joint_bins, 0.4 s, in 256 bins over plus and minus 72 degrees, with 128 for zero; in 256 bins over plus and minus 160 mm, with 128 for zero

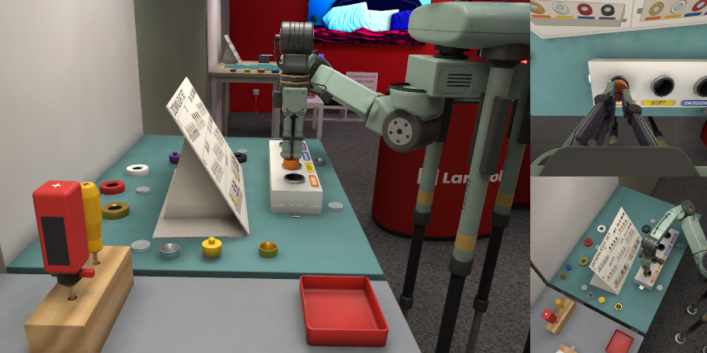R joints 48 106 -61 125 121 -103 85, 536 112 133, 0 0 -100, 0 -100 0, 9. Torso joints 606. Base. Camera 607 1075 413, -1 -94 -34, -100 0 3

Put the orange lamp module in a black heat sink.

129 127 128 130 128 129 129 14 128 128 128 128
